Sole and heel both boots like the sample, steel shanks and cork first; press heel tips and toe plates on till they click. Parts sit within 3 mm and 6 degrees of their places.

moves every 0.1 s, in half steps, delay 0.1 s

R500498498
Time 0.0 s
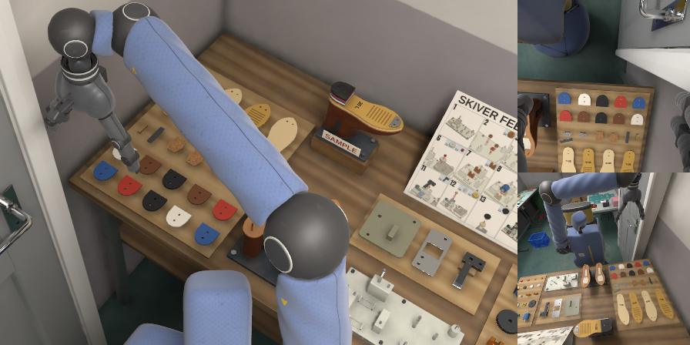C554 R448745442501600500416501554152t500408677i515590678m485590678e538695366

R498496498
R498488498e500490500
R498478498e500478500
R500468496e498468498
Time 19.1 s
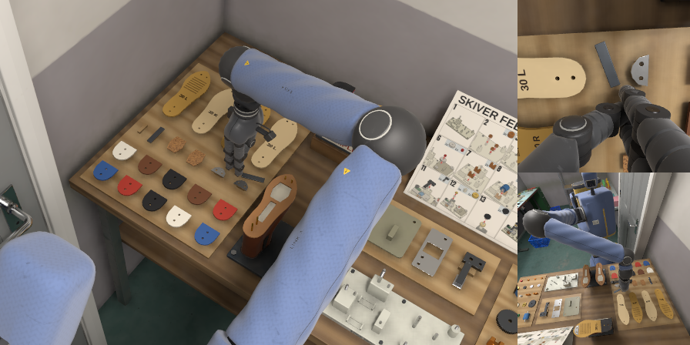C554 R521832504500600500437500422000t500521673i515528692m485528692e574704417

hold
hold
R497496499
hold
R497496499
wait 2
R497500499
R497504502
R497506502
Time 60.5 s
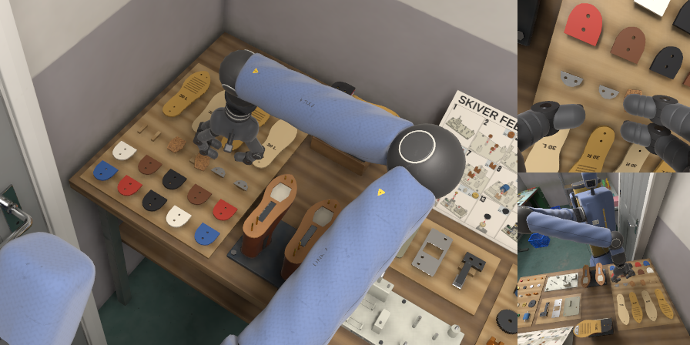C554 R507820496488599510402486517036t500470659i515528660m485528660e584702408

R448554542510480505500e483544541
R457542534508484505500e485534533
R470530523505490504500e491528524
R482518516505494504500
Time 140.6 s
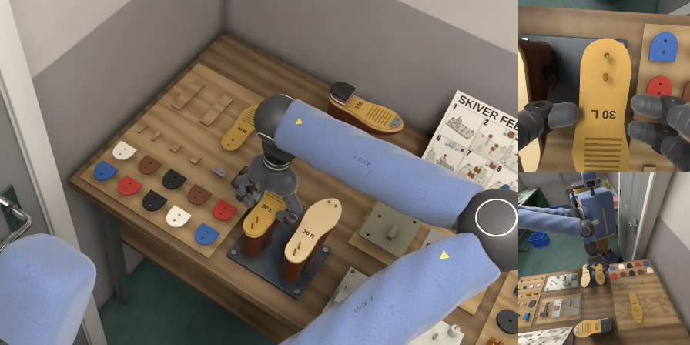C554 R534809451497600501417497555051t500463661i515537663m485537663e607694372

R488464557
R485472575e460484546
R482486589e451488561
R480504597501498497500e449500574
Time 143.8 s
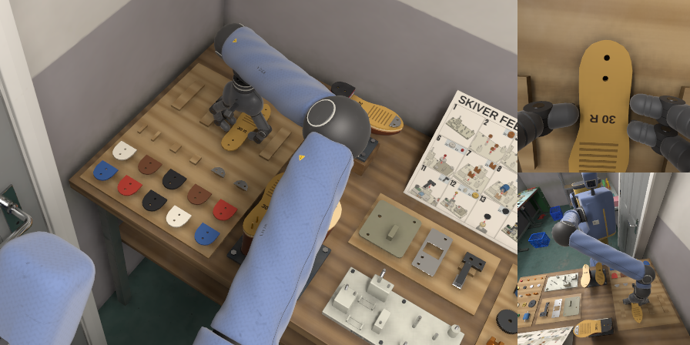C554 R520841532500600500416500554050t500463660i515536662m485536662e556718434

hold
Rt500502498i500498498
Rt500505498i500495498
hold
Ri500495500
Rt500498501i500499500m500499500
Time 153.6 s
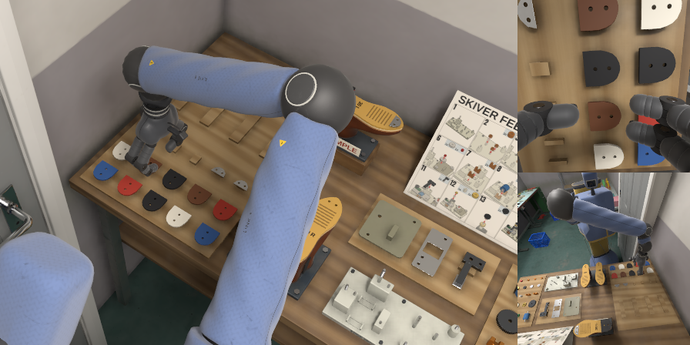C554 R469826495500600499438499421048t500464659i515535661m485534661e544692426

R467526518503484501500
R480522510503492501500
R492514505502496499500
Re492504505
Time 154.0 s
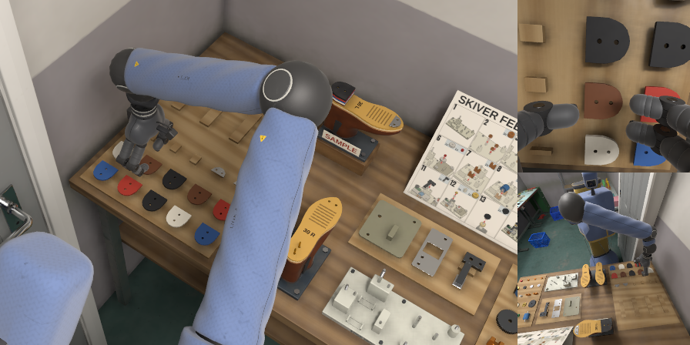C554 R463832500500600500447500415048t500464659i515535661m485534661e535697432

hold
hold
R497498499
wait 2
R497500499
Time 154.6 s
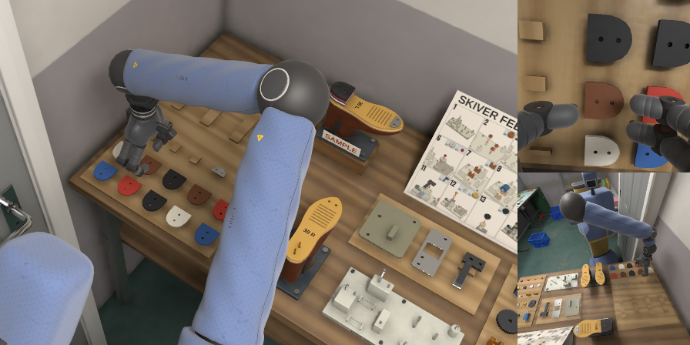C554 R462833500500600500447500415048t500464659i515535661m485534661e535696432

R497506499
R496516500
R496526500
R496530500
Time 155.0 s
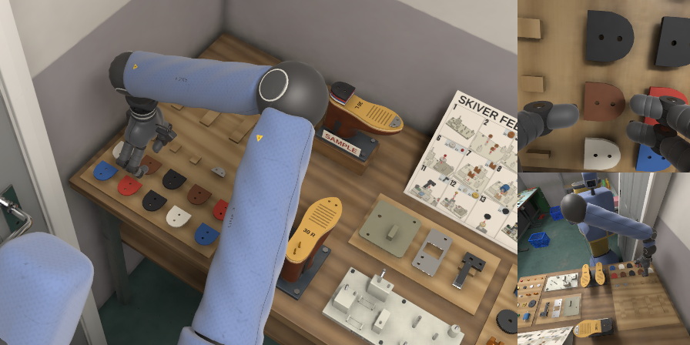C554 R462835500500600500447500415048t500464659i515535661m485534661e534698432

R497526499
R499518498
R499510498
hold
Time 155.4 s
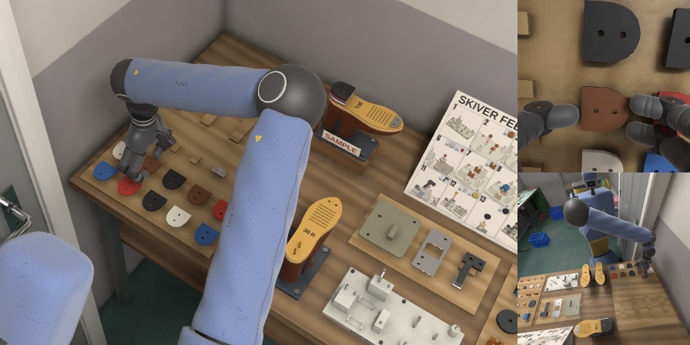C554 R462841500500600500447500415048t500464659i515535661m485534661e534702435

hold
Ri500499500
Rt500505500i500495500m500495500
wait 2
Rt500501500i500499500
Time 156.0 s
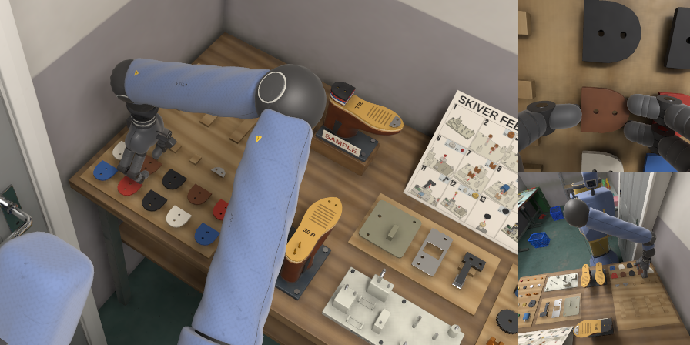C554 R462841500500600500447500415041t500467659i515531661m485531661e534702435

Rt500504498i500497498m500497498
Rt500507497i500494497m500494497
Rt500510496i500493497m500493497
hold
R499494498
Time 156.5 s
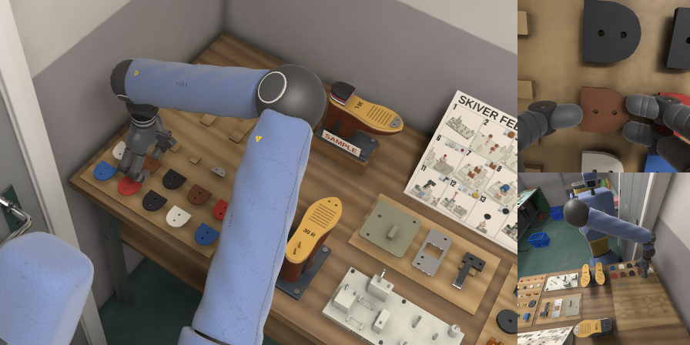C554 R462841500500600500447500415041t500467659i515531660m485531660e534702435

R499488498
R501474494e495484492
R505458492
R512442485
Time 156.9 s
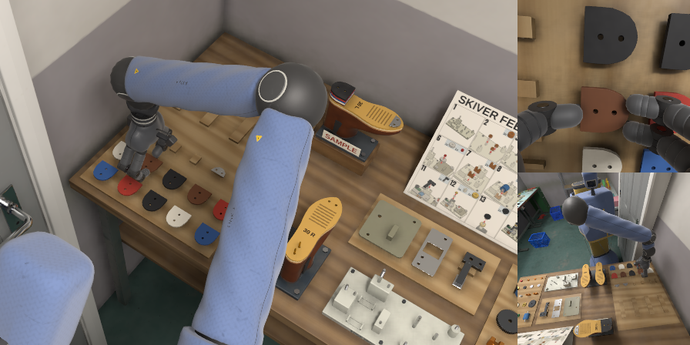C554 R462838500500600500447500415041t500467659i515531660m485531660e534700434

R523434476
R531428467
R538426460
R546428453e545452448
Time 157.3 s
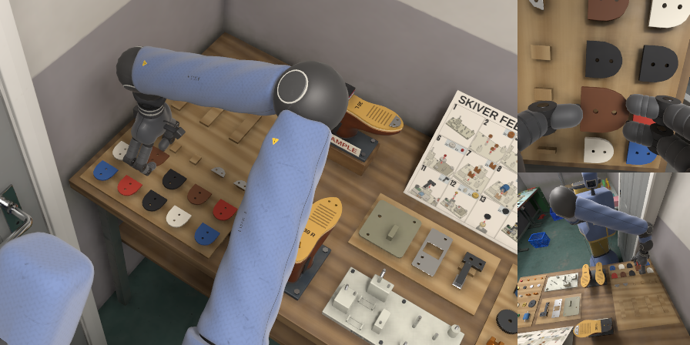C554 R468823494500600501447501415041t500467659i515531660m485531660e541691426

R552432447e550452443
R557440444e556460439
R560450441e559470440
R562458440e561476439
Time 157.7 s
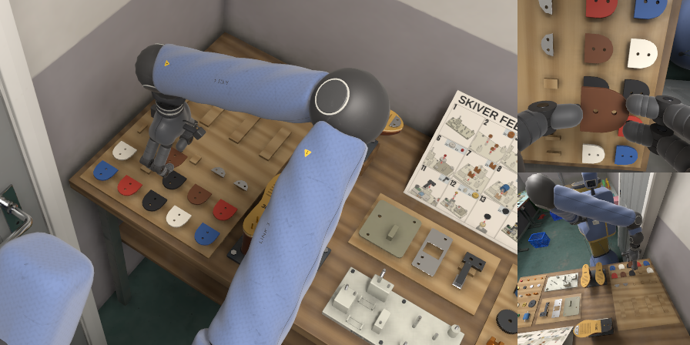C554 R481809482500600501447501415041t500467659i515531660m485531660e553680412

R564466437e564480439
R567476433497502499500e567488437
R568486432e569494436
R570494431e569500436
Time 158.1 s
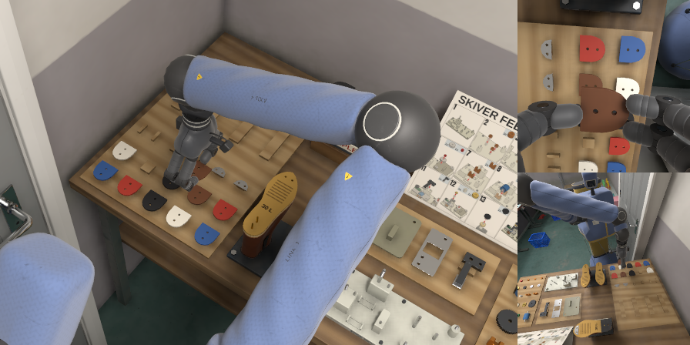C554 R496803469500600501446501416041t500467659i515531660m485531660e568675398

R570496431e569502433
R568496434e565504434
R562498438e560506434
R553498446500500500500e551508442
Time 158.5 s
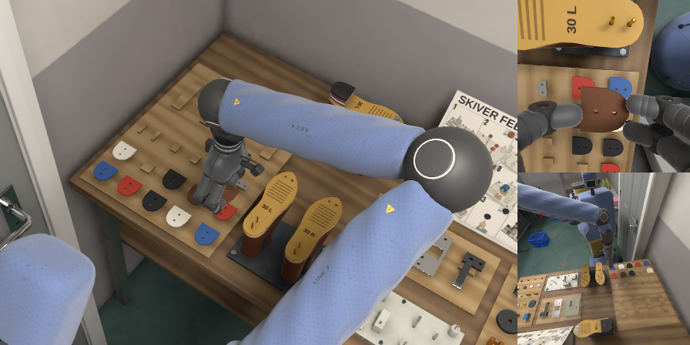C554 R512803454500600501446501416041t500467659i515531660m485531660e583675382

R542498457e548518456
R530498469e544530475
R518498479e535532488
R507498489e520520497
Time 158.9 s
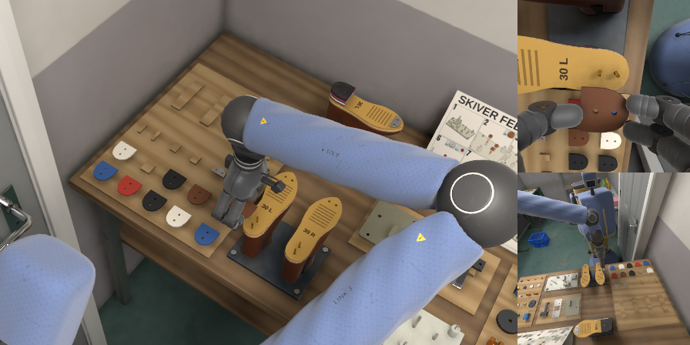C554 R521803445499600501446501416041t500467659i515531660m485531660e594679372

Re507510503
R497496499499500498500
hold
hold
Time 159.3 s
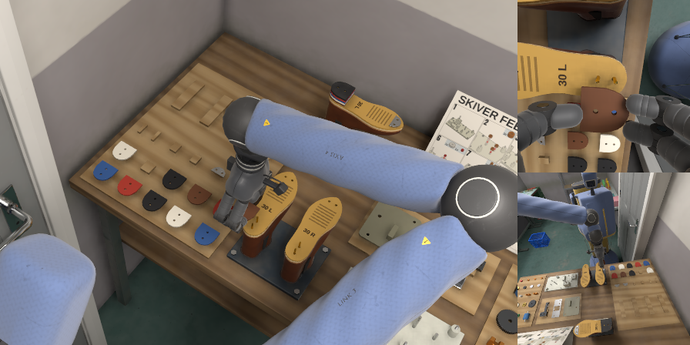C554 R522803445500600501446500416041t500467659i515531660m485531660e596681371

R501498497
R504498495
R508498490
R513498487
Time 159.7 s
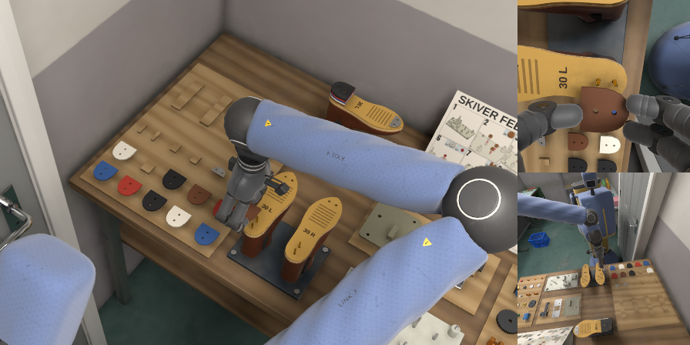C554 R523803444500600501446500416041t500467659i515531660m485531660e597681371

R518498487
R518498487
R514498489
R509498492
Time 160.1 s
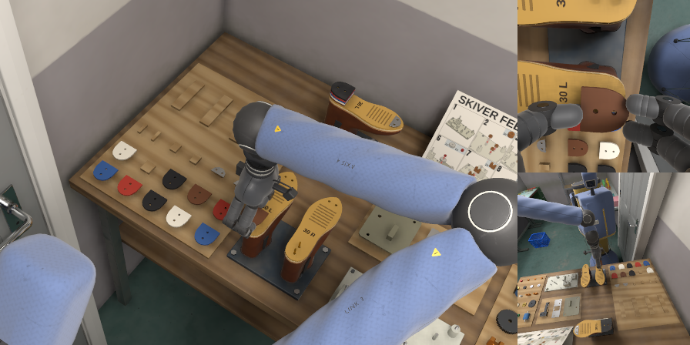C554 R527803442500600501446500416041t500467659i515531660m485531660e600682367

R504498495
hold
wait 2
R498498497
R498500497
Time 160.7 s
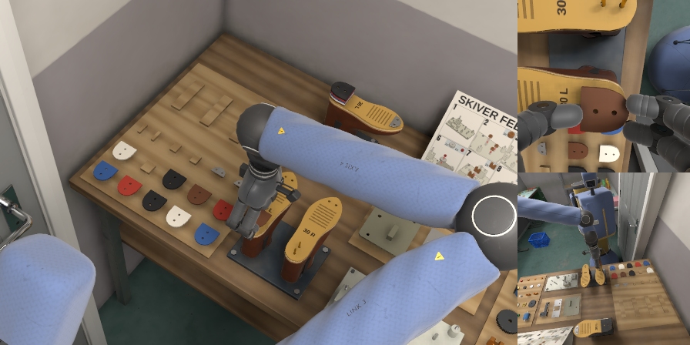C554 R528803441500600501446500416041t500467659i515531660m485531660e601683365

R497504499
R497506499
R497506499
R496508498
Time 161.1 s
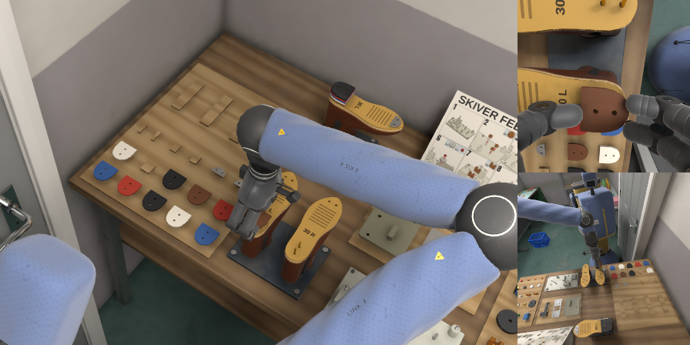C554 R528804441500600501446500416041t500467659i515531660m485531660e601683366

R496508498
R499508498
R499506498e503504501
R497506499e501502502
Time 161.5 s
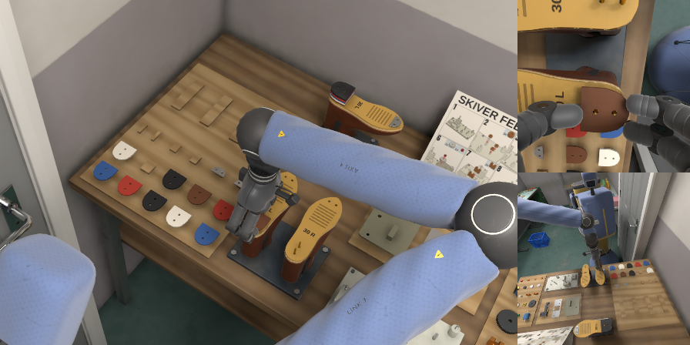C554 R528807441500600501446500416041t500467659i515531660m485531660e602684367

R497506499
R497508499
R499508498
R499508498
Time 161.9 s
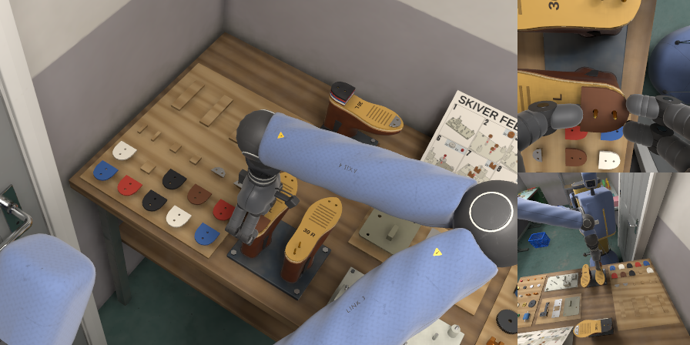C554 R528809441500600501446500416041t500467659i515531660m485531660e602685368

hold
R497500499
hold
hold
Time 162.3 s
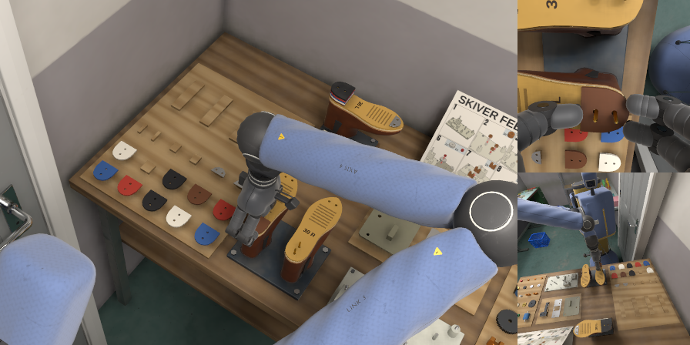C554 R528810441500600501446500416041t500468659i515531660m485531660e602685368

Rt500507497i500495499m500495499
Rt500502499i500498500m500498500
Rt500499500i500501500m500501500
Rt500497500i500502500m500502500
Rt500496500i500504500m500504500
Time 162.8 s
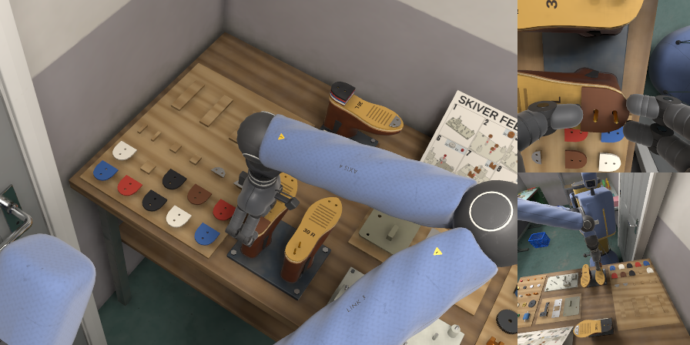C554 R528810441500600501446500416041t500467659i515532661m485531661e602686369

Ri500503500
hold
Rm500500499
Ri500500499
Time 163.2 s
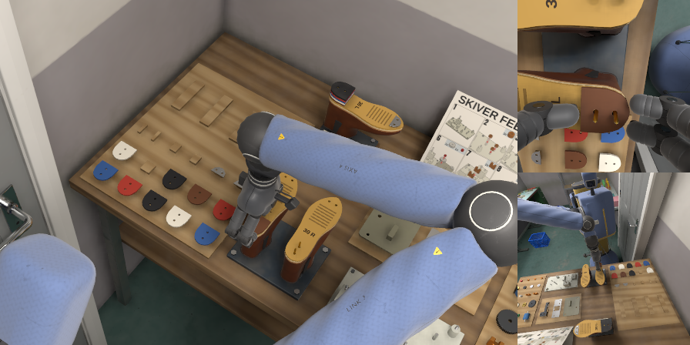C554 R528810441500600501446500416049t500464659i515535661m485535660e602686369

hold
R496494498
R496488500
R494480501
R492470505
R487460513
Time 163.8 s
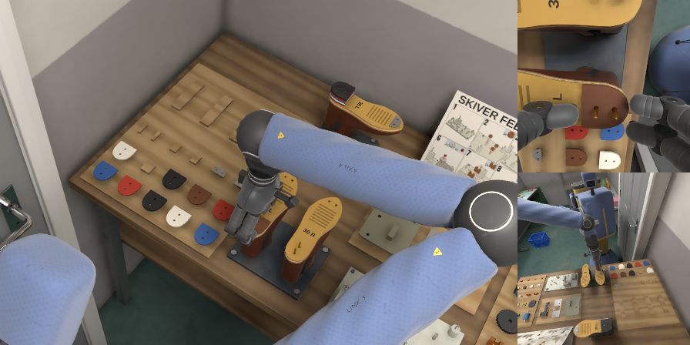C554 R528808441500600501446500416048t500464659i515535660m485534660e601685368

R479460523e479480508
R470468531e470480521
R463486539e468490539
R457508545e468502555
